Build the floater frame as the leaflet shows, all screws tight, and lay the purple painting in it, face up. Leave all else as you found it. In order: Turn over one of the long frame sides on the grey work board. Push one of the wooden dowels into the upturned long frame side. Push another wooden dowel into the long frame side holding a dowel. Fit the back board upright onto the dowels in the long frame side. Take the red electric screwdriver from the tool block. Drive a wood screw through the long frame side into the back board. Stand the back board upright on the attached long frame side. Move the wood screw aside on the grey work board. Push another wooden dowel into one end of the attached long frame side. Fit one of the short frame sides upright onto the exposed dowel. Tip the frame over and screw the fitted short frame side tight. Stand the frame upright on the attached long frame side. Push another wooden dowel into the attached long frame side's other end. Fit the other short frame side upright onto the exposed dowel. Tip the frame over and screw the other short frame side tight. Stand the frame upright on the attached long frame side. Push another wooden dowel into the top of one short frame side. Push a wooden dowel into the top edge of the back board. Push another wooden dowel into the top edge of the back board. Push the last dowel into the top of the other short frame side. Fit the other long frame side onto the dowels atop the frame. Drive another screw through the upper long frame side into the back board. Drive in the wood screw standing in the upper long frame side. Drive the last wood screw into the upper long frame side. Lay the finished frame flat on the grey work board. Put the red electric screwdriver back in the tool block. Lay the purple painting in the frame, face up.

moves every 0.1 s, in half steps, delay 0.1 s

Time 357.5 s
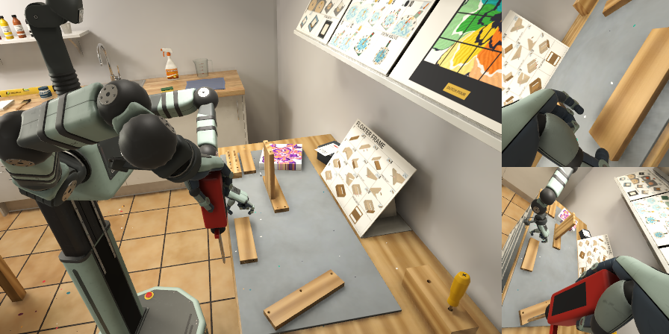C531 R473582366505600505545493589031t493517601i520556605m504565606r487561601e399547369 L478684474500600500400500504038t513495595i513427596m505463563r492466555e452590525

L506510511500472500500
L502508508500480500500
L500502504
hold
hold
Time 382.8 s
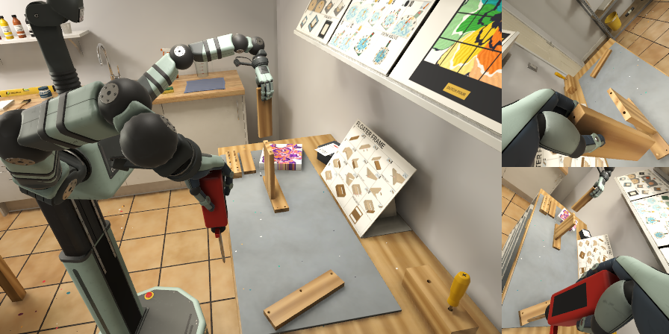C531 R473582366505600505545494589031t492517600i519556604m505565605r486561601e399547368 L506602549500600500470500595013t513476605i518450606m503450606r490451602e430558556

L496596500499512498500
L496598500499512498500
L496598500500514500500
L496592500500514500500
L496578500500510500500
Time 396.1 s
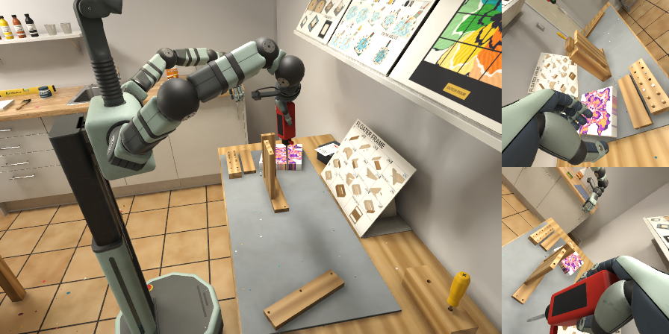C531 R515590465502600506499494600031t492517600i519556604m505565605r486561601e455552413 L473627629504600502445501584036t513485605i518436605m503436605r489436603e402569607

R454546591502496499500
R452546592502496499500
R452548592500496500500
R452546592500496500500
R452546592502496499500e533520537
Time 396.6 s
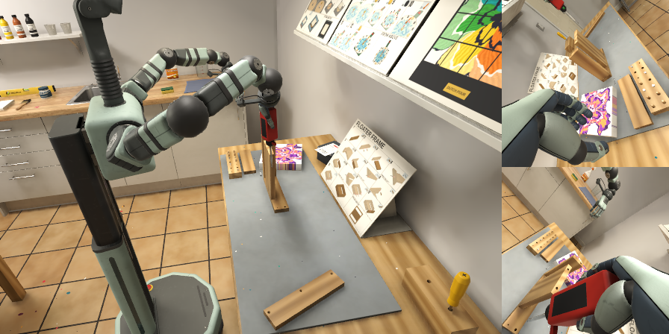C531 R503602489503600506496494600031t492517600i519556604m505565605r486561601e459560411 L474627629504600502445501584036t513485605i518436605m503436605r489436603e402569607

R452548592502496499500
R454548588500496500500
R454548591500496500500
R452548592502496499500
R453546589502496499500
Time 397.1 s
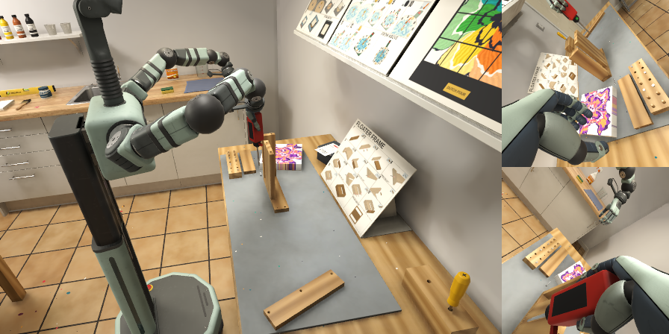C531 R492615513502600506492494600031t492517600i519556604m505565605r486561601e467563422 L473627629504600502445501584036t513485605i518436605m503436605r489436603e402569607

R453546589502496499500e527520579
R453546589500496500500
R454548588500496500500
R456546587502496499500
R453546586502496499500
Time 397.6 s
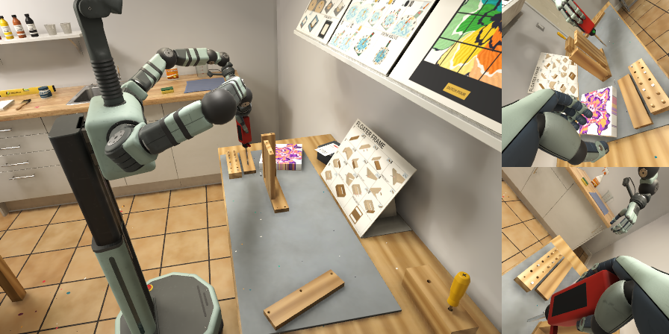C531 R480628537502600506489494599031t492517600i519556604m505565605r486561601e473567443 L473627629504600502445501584036t513485605i518436605m503436605r489436603e402569607

R455544585502496499500
R463536570
R471526552e496526559
R484512525
hold
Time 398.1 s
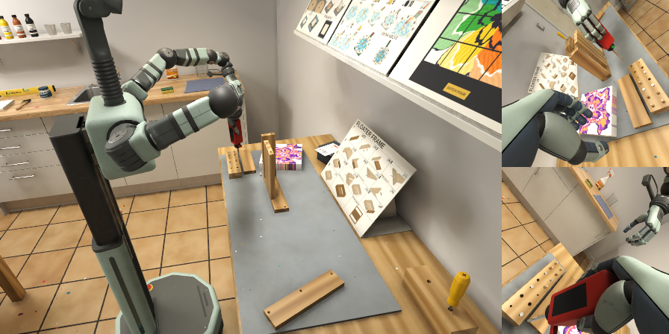C531 R471639558502600506486494599031t492517600i519556604m505565605r486561601e473573463 L473627630504600501445501584036t513485605i518436605m503436605r489436603e402569607

hold
R497496495
R496496497500498500500
hold
R499502498
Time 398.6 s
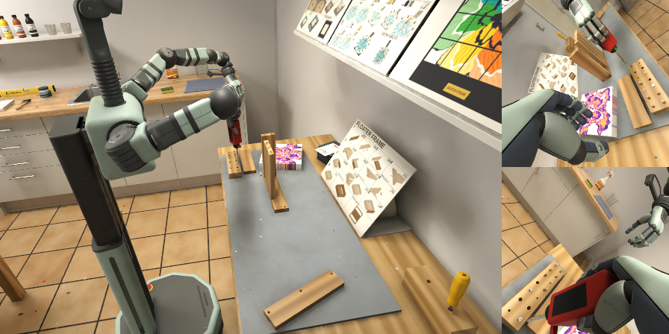C531 R470640559502600507486494599031t492517600i519556604m505565605r486561601e473573464 L473627629504600502445501584036t513485605i518436605m503436605r489436603e402569607

R498508496501500502500
R497514495503500505500
R496516493503500505500
R497516495
R498510496503500501500
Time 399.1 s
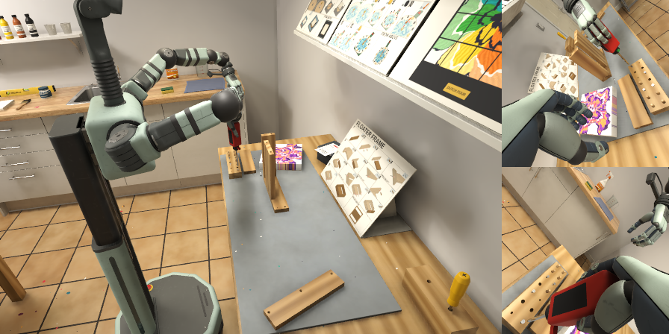C531 R470643559499600508486492599031t492517600i519556604m505565605r486561601e474576464 L473627629504600501445501584036t513485605i518436605m503436605r489436603e402569607

hold
R498498496
hold
hold
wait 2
R501496493
